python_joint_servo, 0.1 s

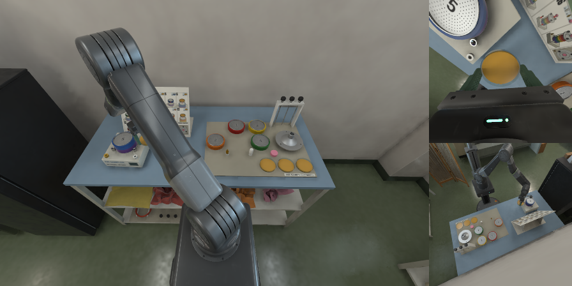R joints -45 54 75 0 51 -7, 505 360 919, 0 0 -100, 79 -61 0, 86. Torso joints 533. Base. Head 1 49. Camera -91 4 1571, 65 1 -76, 2 -100 0
arm.servo_j([-0.794, 0.938, 1.308, 0.001, 0.897, -0.118])
arm.gripper.move(0.086)
torso.move(0.533)
base.move(0.000, 0.000, 0.000)
head.move(0.018, 0.859)

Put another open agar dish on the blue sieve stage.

arm.servo_j([-0.847, 0.990, 1.159, 0.004, 0.993, -0.078])
arm.gripper.move(0.081)
head.move(0.016, 0.859)
